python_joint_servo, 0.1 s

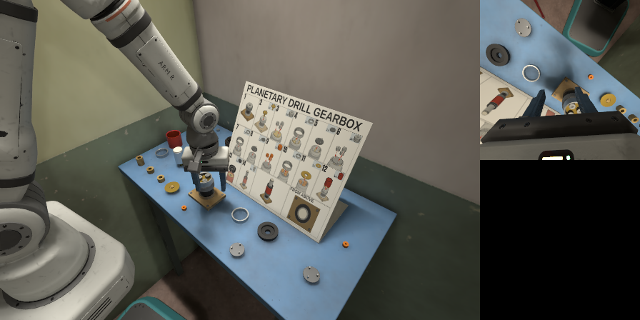R joints 22 20 132 0 27 -51, 413 -143 97, 1 0 -100, -48 88 -1, 59. Torso joints 518. Base. Camera 35 -482 593, 66 42 -63, 51 -86 -3
arm.servo_j([0.385, 0.354, 2.304, 0.000, 0.475, -0.886])
arm.gripper.move(0.059)
torso.move(0.518)
base.move(0.000, 0.000, 0.000)

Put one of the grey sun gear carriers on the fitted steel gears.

arm.servo_j([0.524, 0.377, 2.327, -0.004, 0.429, -1.021])
arm.gripper.move(0.049)
